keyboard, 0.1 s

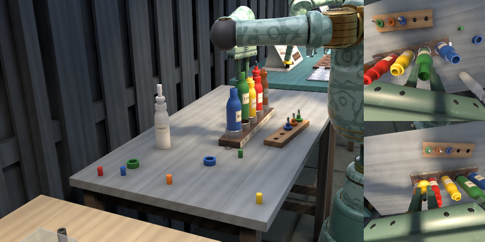R 410 318 1665, -18 98 6, -37 -1 -93, 13. L 207 355 1526, 0 100 1, -81 1 -58, 26. Base. Camera 593, -2 32 95, 100 5 0

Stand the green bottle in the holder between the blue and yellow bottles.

R> x13 L> f3 s1 x26
